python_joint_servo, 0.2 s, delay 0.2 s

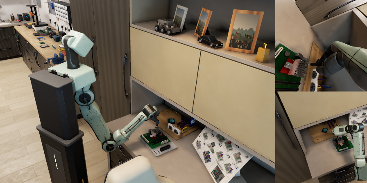R joints 41 12 122 41 -96 -81, 553 -230 142, 46 -32 -83, 67 74 8, 6, tips 20 39 148, 21 75 149, 9 54 76, -13 52 68. Torso joints 552. Base. Camera -702 -895 1148, 73 49 -47, 56 -83 1
arm.servo_j([0.719, 0.207, 2.124, 0.711, -1.667, -1.413])
arm.gripper.move(0.006)
arm.move_thumb(0.020, 0.039, 0.148)
arm.move_index(0.021, 0.075, 0.149)
arm.move_middle(0.009, 0.054, 0.076)
arm.move_ring(-0.013, 0.052, 0.068)
torso.move(0.552)
base.move(0.000, 0.000, 0.000)

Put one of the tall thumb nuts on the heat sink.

arm.servo_j([0.778, 0.050, 2.260, 0.690, -1.703, -1.532])
arm.gripper.move(0.000)
arm.move_thumb(0.021, 0.055, 0.143)
arm.move_index(0.024, 0.060, 0.145)
arm.move_middle(0.008, 0.054, 0.076)
